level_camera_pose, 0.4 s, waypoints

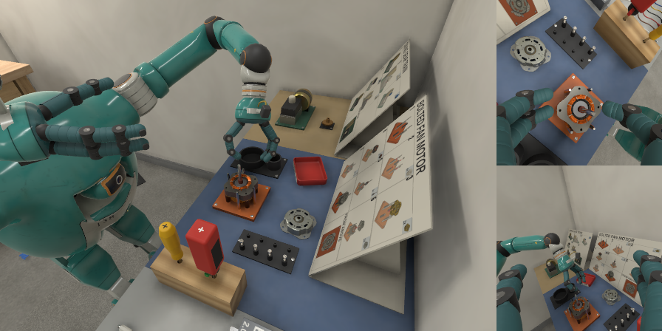R -196 175 335, 82 9 57, 55 16 -82, 126, tips 0 -75 146, 12 74 147, -12 74 147. L -21 427 518, -11 86 -50, -93 -26 -25, 56, tips 0 35 136, 12 -38 141, -12 -38 141. Base. Camera 1387, -4 66 75, 100 6 0
R451544334582509557555516418126t500500500i500500500m500500500 L495607380489586450407474475056t500500500i500500500m500500500 B500500500

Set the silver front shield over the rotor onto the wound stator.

L518610362495598479404489474084t500516510i500488505m500488505
